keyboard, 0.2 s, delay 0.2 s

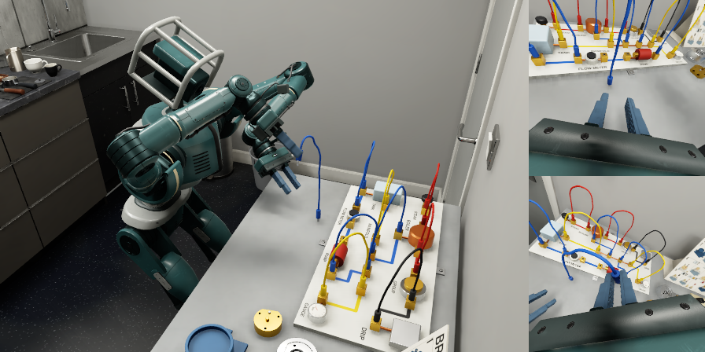R 71 547 956, 69 65 -32, 5 -48 -87, 12. L 70 757 1107, 56 56 -61, -73 -1 -68, 30. Base. Camera 844, -1 54 84, 100 2 0

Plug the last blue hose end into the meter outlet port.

R> x12 L> d22 f16 s12 k2
